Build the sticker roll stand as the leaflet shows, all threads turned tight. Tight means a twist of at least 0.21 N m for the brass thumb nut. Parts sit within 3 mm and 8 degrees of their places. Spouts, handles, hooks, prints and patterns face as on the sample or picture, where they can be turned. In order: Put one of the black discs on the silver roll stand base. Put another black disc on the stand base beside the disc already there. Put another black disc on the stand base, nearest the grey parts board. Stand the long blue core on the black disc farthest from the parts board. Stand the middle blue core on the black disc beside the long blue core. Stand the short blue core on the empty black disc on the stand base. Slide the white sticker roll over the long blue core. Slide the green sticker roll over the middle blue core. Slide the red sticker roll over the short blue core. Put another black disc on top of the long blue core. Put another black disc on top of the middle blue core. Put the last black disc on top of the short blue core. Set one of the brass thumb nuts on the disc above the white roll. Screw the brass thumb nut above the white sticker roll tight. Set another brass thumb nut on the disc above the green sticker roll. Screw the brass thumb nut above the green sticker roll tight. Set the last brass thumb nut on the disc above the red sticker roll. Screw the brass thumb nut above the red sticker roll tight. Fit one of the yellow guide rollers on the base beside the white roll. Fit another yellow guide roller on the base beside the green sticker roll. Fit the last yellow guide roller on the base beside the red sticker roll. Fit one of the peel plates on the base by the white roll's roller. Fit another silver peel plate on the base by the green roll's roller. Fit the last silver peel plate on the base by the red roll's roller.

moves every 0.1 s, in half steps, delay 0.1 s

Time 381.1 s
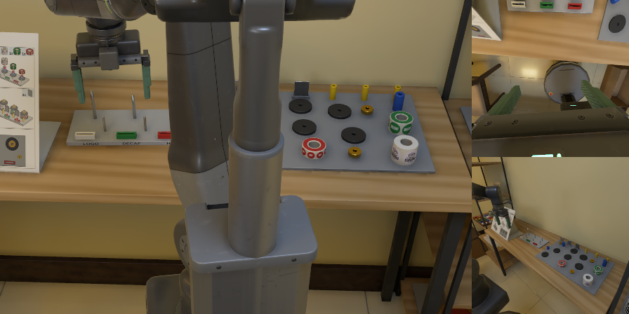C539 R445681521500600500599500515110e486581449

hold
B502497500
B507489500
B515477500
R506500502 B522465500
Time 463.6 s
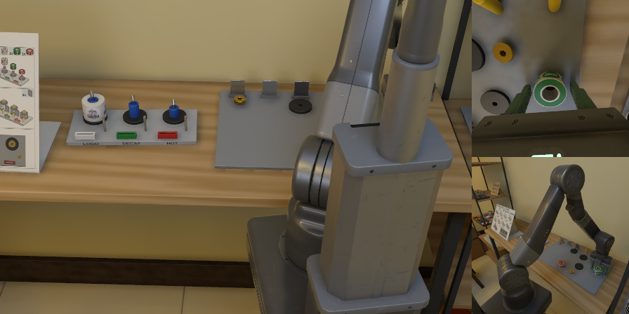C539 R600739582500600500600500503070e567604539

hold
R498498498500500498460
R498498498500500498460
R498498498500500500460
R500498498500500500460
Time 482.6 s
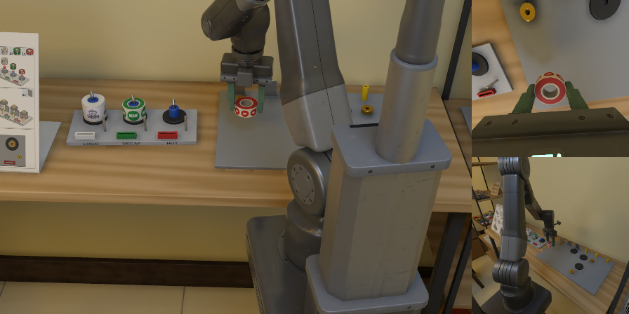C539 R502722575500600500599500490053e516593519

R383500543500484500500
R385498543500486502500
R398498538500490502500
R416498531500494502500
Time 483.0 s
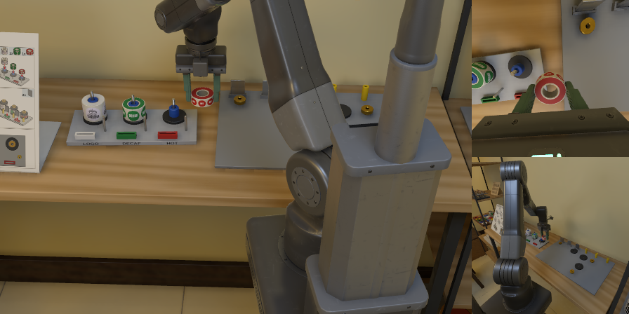C539 R477722585501600500600499501053e503600524

R441498521500496502500
R469498510
R488498503
hold
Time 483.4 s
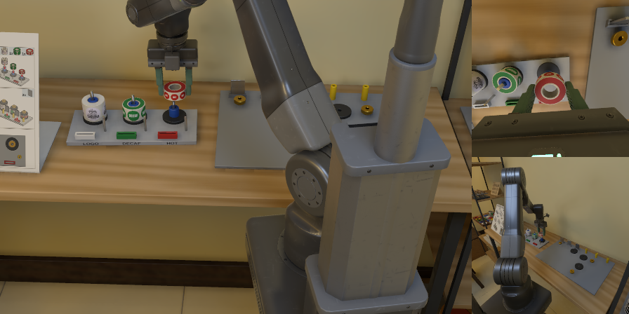C539 R466722589500600500600500503053e499603526

hold
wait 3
R506498500
hold
hold
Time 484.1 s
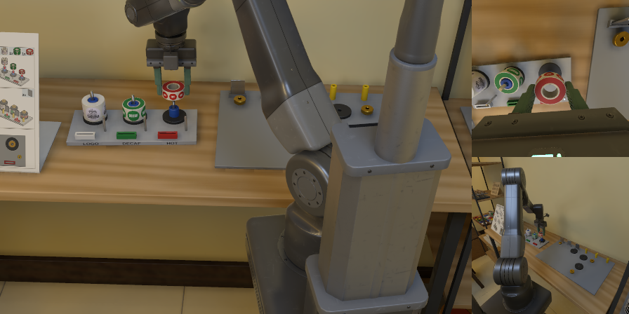C539 R466722589500600500600500503053e499603526

hold
R498514496502500500500
R496530496
R498540496
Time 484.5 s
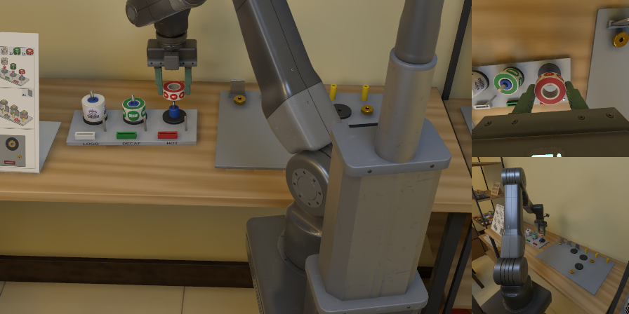C539 R465724589500600500600500503053e497605527

R500540498
R502538498
R502534498
R502528498
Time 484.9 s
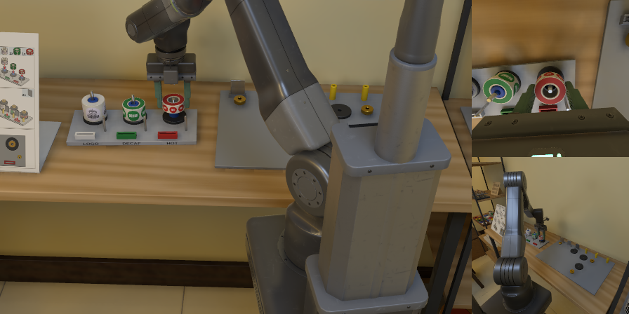C539 R465733588500600500600500503053e495609530

R502522498
R502510498
hold
hold
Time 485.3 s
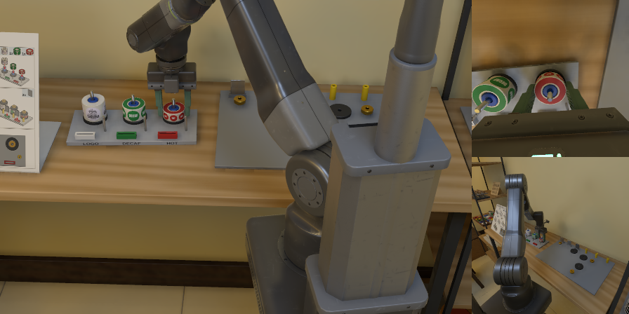C539 R465737588500600500600500503053e493610532

R502498498500500500517
hold
hold
hold
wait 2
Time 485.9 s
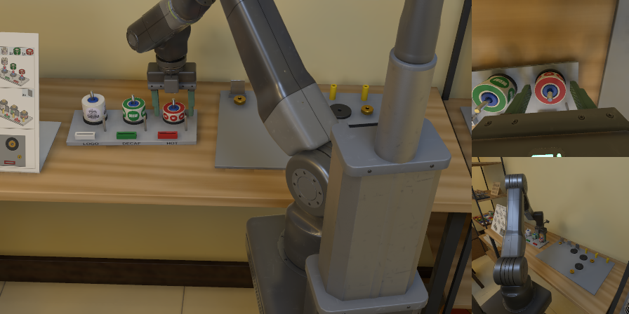C539 R465737588500600500600500503070e493610532

R502496500
R502490500
R502472498
R502450498
R514438501500500500504
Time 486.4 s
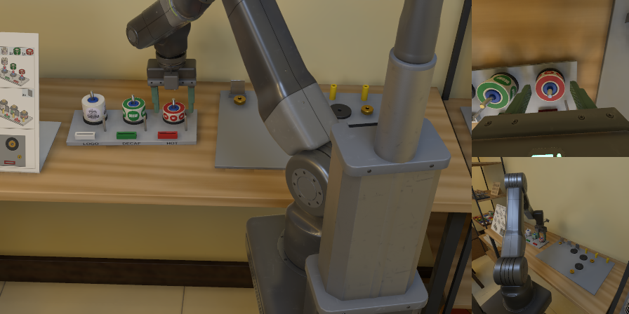C539 R465731588500600500600500503070e495607529

R536444504
R565458512
R597474518
R619486521
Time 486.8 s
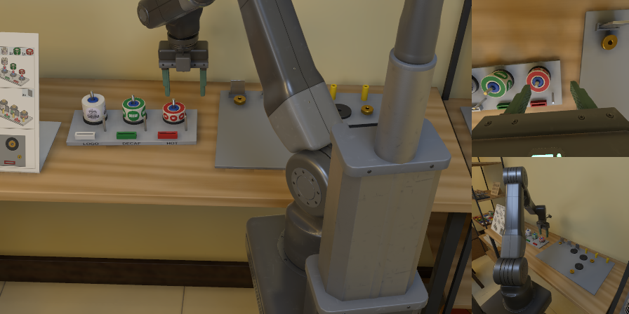C539 R478723591500600500600500503074e505601528

R629494522
R631496522
R633498522
R633500522
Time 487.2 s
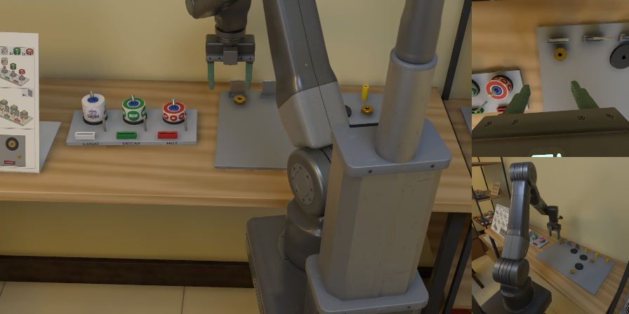C539 R505722596500600500600500503074e518598531

R631502524
R627512522
R621528521
R601546516
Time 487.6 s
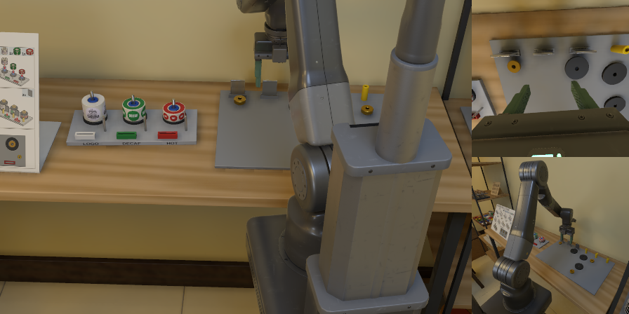C539 R532725601499600500600501503074e530600536

R569558512
R536552504
R514534501502500498500
R502516498
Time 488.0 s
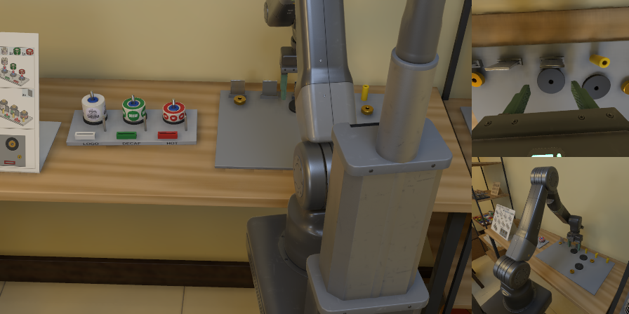C539 R542735603500600500600500503074e534605544

hold
hold
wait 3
R498498500
R496498500
